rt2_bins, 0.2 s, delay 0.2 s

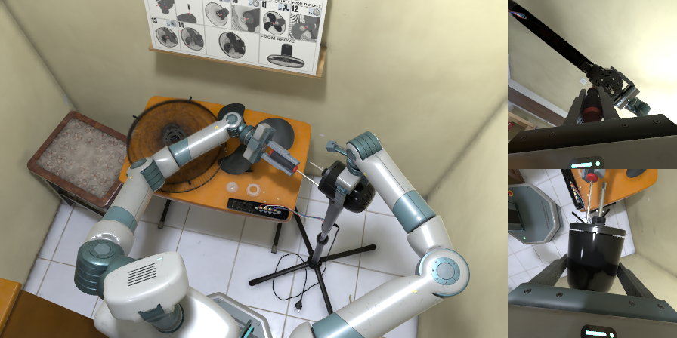R 625 -214 983, 1 -3 -100, 98 -22 1, 108. L 642 -16 923, -22 -97 6, 72 -12 68, 30. Base. Camera 29 -257 2259, 37 23 -90, 48 -88 -3

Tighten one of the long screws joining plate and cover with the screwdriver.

0 128 128 128 128 128 128 60 129 130 129 143 192 126 255 128 128 128
